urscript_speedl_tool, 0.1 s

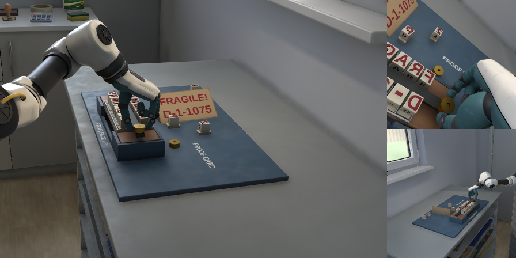R -94 462 1044, 0 100 0, 95 0 31, 17, tips 17 24 125, 15 66 126, 7 45 69, -10 42 61, -22 40 56. Base. Camera 548, 2 41 91, 100 -5 0

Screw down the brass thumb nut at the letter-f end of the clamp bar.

speedl(in_tool([0.000, 0.000, 0.000, 0.00, 0.00, 0.00]), a=5)
rq_move(215)
set_thumb([-0.068, 0.025, 0.000])
set_index([0.061, -0.023, -0.001])
set_middle([0.000, 0.000, 0.000])
set_ring([0.000, 0.000, 0.000])
set_little([0.000, 0.000, 0.000])
set_base([0.000, 0.000, 0.00])
